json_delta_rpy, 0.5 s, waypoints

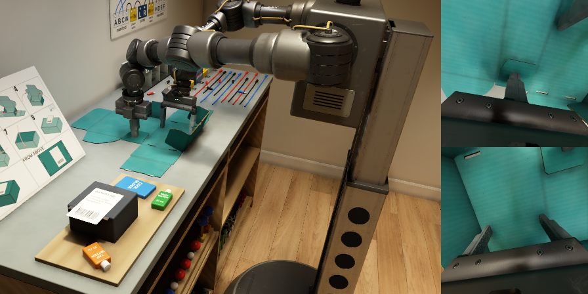R 539 -70 16, 0 20 -98, 100 0 0, 100. L 646 42 21, 1 -7 -100, -100 -1 0, 0. Base. Camera 49 1160 663, 22 -85 -47, -95 -29 8

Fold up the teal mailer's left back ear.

{"right": {"position": {"x": -0.6, "y": -0.6, "z": -14.9}}, "left": {"position": {"x": -27.6, "y": 12.6, "z": 71.2}, "rotation": {"roll": 1.6, "pitch": 1.7, "yaw": 0.0}, "grip": 0.51}}
